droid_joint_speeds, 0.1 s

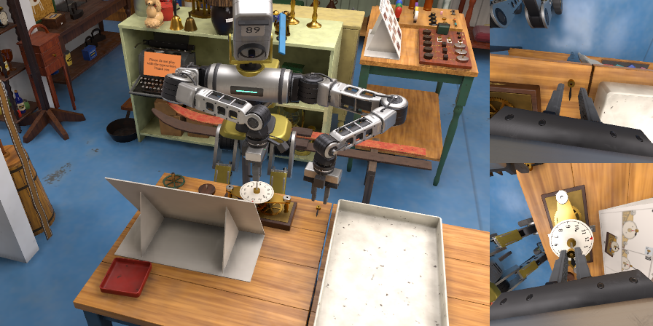R joints 111 -5 -101 72 -66 85 -13, 424 92 156, 0 0 -100, 100 -6 0, 15. L joints 95 71 -101 120 88 -84 36, 370 294 47, 0 0 -100, 22 97 0, 28. Torso joints 305. Base. Camera 1556 278 1049, -79 -16 -59, -19 98 0

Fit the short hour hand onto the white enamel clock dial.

[-0.04, 0.00, -0.03, 0.02, -0.03, -0.04, 0.01, 1.00, 0.00, 0.00, 0.00, 0.00, 0.00, 0.00, 0.00, 0.74, 0.000, 0.000, 0.000, 0.00]
